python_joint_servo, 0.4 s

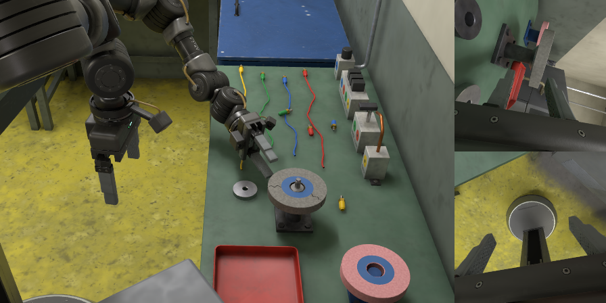R joints 121 9 -107 127 -63 17 -153, 381 -71 253, 0 0 -100, 0 -100 0, 110. L joints 59 48 -103 87 22 14 -22, 619 196 86, 59 -79 -19, 11 -15 98, 46. Torso joints 809. Camera 657 -711 842, -12 77 -62, 99 16 1
right.servo_j([2.103, 0.165, -1.866, 2.219, -1.094, 0.300, -2.664])
right.gripper.move(0.110)
left.servo_j([1.024, 0.845, -1.806, 1.517, 0.383, 0.242, -0.387])
left.gripper.move(0.046)
torso.move(0.809)

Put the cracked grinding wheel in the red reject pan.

right.servo_j([2.103, 0.166, -1.866, 2.219, -1.094, 0.300, -2.665])
left.servo_j([0.902, 0.727, -1.707, 1.332, 0.561, 0.386, -0.356])
